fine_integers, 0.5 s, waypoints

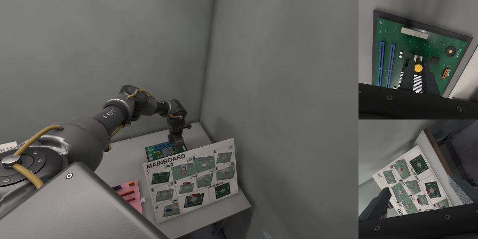R 326 -128 980, 67 53 -51, -51 -16 -84, 110. L 568 375 869, 0 0 -100, -58 -82 0, 14. Base. Head 34 43. Camera 117 46 1624, 60 41 -69, 57 -82 0
32616,-12796,98000,-18241,11080,-4218,11000,56842,37527,86946,29916,-9483,18,1426,0,0,0,6017,7584

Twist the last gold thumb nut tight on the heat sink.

32706,-12738,97965,-18235,11071,-4238,11000,56901,37487,86673,20236,-23980,13,37,53,6,-5,6013,7584
